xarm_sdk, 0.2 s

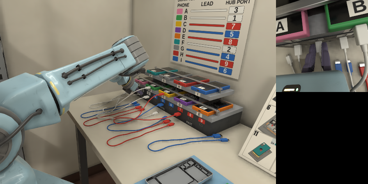R 815 5 860, 61 -43 -67, -58 -82 0, 15. Base. Camera -95 -330 1213, 88 34 -34, 37 -93 3
arm.set_servo_cartesian([814.6, 4.5, 859.8, -179.8, -48.1, -35.4])
arm.set_gripper_position(175)
base.move(0.0, 0.0, 0.0)

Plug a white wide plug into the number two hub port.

arm.set_servo_cartesian([814.9, 4.0, 860.0, -179.7, -48.2, -35.5])
arm.set_gripper_position(106)
